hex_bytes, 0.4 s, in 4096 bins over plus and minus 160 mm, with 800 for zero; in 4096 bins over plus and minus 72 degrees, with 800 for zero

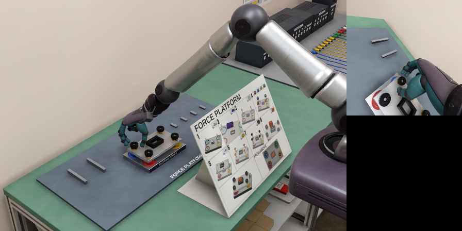R -123 874 1224, 0 100 0, -95 1 30, 39, tips 14 20 124, 24 74 125, 6 74 125, -10 41 66, -21 40 59. Base. Camera 951, 1 53 85, 100 -1 0

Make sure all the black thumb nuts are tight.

89C6BE72E7F87F95489888008008008008008008008008008007F18088077F3811800800800
